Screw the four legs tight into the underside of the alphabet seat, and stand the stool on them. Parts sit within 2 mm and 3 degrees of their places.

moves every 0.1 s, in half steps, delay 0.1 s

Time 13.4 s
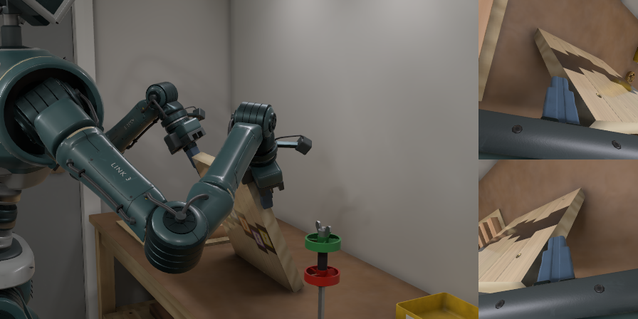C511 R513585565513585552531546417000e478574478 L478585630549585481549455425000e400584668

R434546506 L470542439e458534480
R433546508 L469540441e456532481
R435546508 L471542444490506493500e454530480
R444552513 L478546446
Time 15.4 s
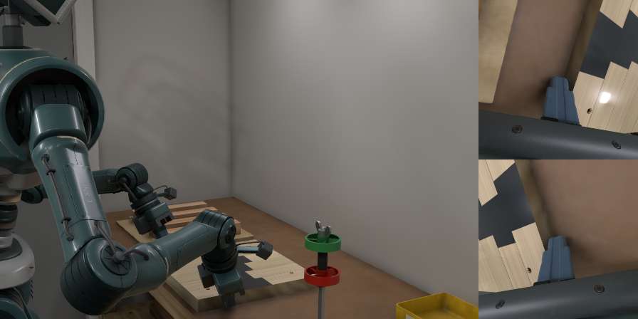C511 R497633557513585551532545416000e452583464 L462632622548586481548456424000e366597661

R496472505 L502472494
R504452495509498505540 L498454508491502495540
R506430495506494502540 L493438523497500497540
R506418502503490497540 L488430536502500499540
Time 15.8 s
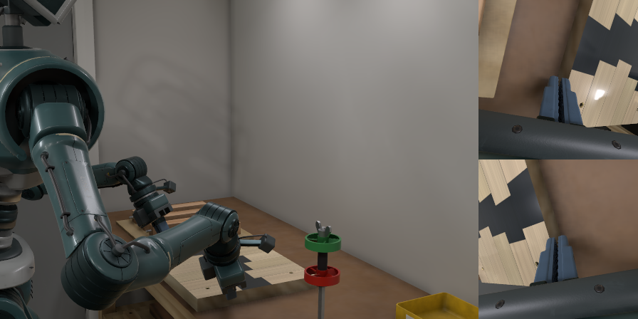C511 R497626556510583554532549419008e453580461 L462626623549584476546452426007e365595663

R501418519504484493540 L479442557508500500540
R494422534505476489537 L474460576515500500537
R491426545506470485500 L469474591518502501500
R489430551508468486500 L465480598520502502500
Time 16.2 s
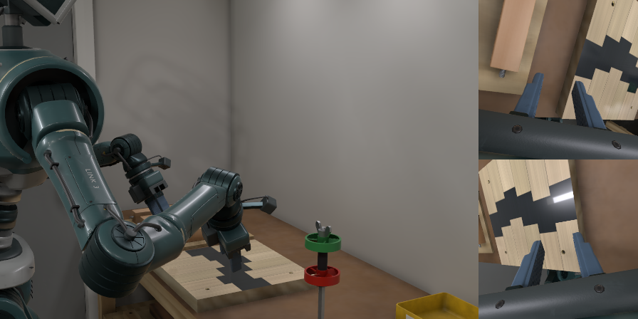C511 R497609561508581558546549426044e459575461 L457615636550585483546458422043e362588671

R489432553508468486500 L465482600520500502500
R489432553506468485500 L465482600520500502500
R489434553506468485500 L467482601520502502500
R489434553508468486500 L467482601520502502500
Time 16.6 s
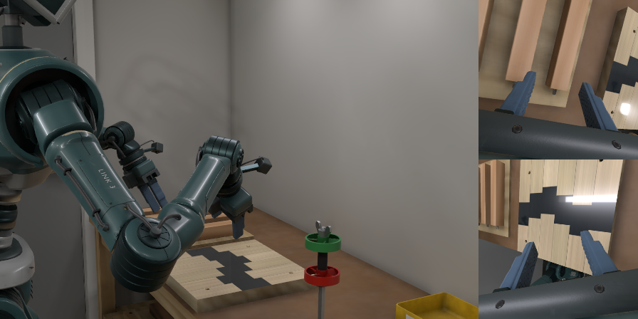C511 R494594572502578563567545442058e468577469 L450612657549587495546470416058e352575680

R489436553508468486500 L465482600522500502500
R489440551507468483500 L465482600522500502500
R489442551507468483500 L465480600522500502500
R489444551506468485500 L465480598520500502500
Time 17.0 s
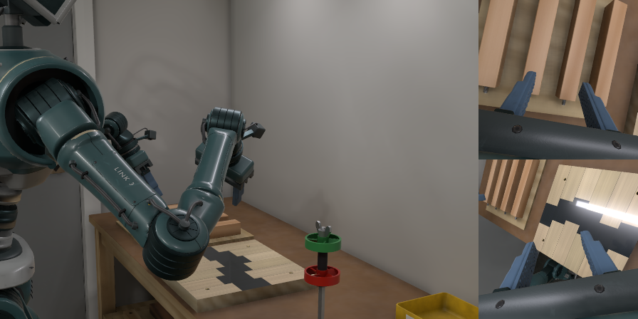C511 R492581583496575566584539462058e477577481 L443608678548588509546484412058e343558685

R488448549506468487500 L468482595520502502500
R489454545506472487500 L473482588518502501500e508350515
R492466535507478490500 L479484567514500502500e521378508
R495478524504486493500 L483488545510500501500
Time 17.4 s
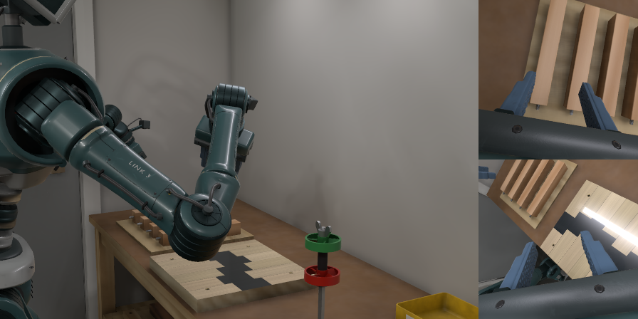C511 R490570593488573568594531483058e485575494 L437605698547586521545497411058e341531689

R499488510 L491496523
R499494504501498498500
hold
hold
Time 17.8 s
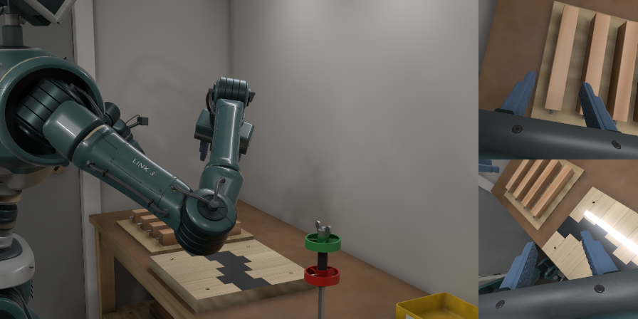C511 R489568595487572568595529488058e487574498 L435604702547585523545499411058e343522689

hold
hold
L499500498
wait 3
L508518500502500501493
